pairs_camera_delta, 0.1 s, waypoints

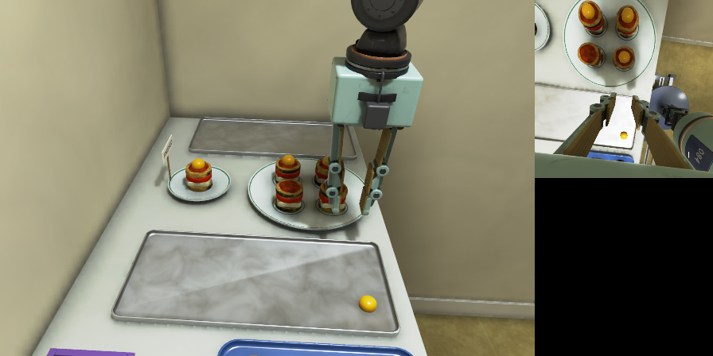R 149 36 707, -3 82 57, 100 5 -2, 39. Camera 521, 3 -83 -55

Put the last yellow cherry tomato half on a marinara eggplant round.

position x=+4 y=+28 z=-28 rotation rx=-0.8 ry=-1.4 rz=-0.7
